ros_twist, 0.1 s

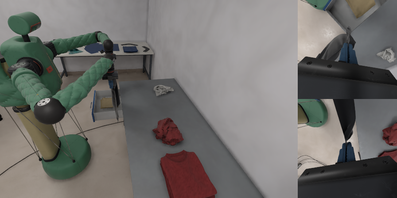R 622 -275 1212, 0 1 -100, 100 0 0, 2. L 624 68 1214, 0 -1 -100, 82 58 0, 2. Base. Camera 655 -1284 1814, 21 78 -58, 97 -22 5

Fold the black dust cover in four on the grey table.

right_twist: {linear: {x: 0.077, y: 0.002, z: -0.083}, angular: {x: 0.00, y: 0.00, z: 0.00}}
right_gripper: {position: 0.000}
left_twist: {linear: {x: 0.078, y: 0.001, z: -0.084}, angular: {x: 0.00, y: 0.00, z: 0.00}}
left_gripper: {position: 0.003}
cmd_vel: {linear: {x: 0.000, y: 0.000}, angular: {z: 0.00}}
